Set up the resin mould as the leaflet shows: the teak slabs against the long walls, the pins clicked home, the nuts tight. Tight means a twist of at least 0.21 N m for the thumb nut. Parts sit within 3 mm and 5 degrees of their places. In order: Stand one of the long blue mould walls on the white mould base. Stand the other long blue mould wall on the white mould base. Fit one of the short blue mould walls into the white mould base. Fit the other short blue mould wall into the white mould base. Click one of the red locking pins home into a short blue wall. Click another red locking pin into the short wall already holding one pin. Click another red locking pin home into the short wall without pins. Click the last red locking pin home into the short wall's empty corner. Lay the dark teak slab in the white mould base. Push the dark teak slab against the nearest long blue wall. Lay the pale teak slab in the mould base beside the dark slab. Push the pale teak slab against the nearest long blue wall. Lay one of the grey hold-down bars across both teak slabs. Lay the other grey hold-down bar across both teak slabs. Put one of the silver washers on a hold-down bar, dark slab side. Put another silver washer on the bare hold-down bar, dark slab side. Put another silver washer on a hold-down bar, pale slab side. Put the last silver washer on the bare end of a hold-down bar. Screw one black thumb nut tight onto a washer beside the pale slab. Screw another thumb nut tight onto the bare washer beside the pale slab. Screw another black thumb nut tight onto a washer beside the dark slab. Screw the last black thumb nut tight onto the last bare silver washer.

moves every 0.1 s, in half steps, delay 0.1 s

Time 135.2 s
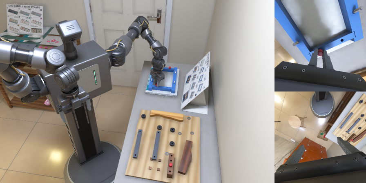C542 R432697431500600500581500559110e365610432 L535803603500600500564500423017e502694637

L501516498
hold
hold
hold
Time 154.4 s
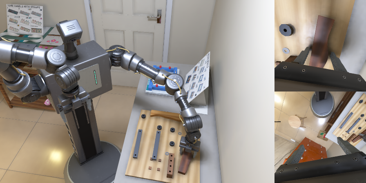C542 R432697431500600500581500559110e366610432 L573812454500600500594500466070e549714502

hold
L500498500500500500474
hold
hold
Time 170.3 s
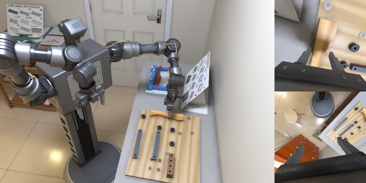C542 R448697437500600500569500572110e383610426 L553808533499600500482500402060e553709585

L500528500
L500514500
hold
hold
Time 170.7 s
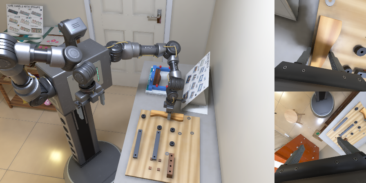C542 R448697437500600500569500572110e383610426 L553812533500600500482500402060e553711584

L498498499500500500474
hold
hold
hold
L500498500
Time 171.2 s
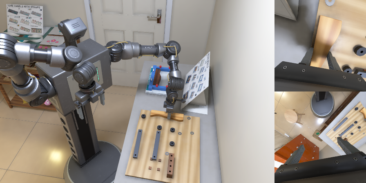C542 R448697437500600500569500572110e383610426 L553812533500600500482500402046e553711584

L500488500
L501470498
L500444500e502466510
L499424502
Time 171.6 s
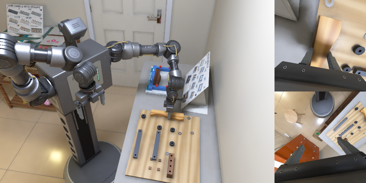C542 R448697437500600500569500572110e383610426 L553808532500600500482500402046e553707585

L500420500
L498428499
L500452500
L500476500500500500500
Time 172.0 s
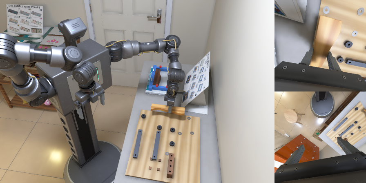C542 R448697437500600500569500572110e382610426 L553793532500600500482500402046e553701588

hold
L500498500
hold
hold
L500498516500508500500
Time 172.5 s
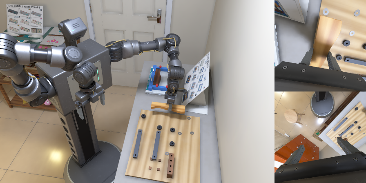C542 R448697437500600500569500572110e382610426 L553791533500600500482500402046e553700588

L501498538500518500500
L503500572500532500500
L506500603500546500500
L506498624500558500500
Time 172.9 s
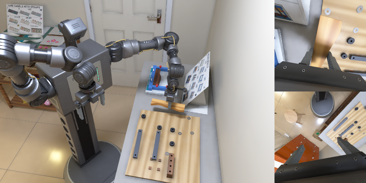C542 R448697437500600500569500572110e382610426 L554791543500600500465500406046e548700601

L508498634500564500500
L508498637500564500500
L508498637500564500500
L508498637500566500500e412494588
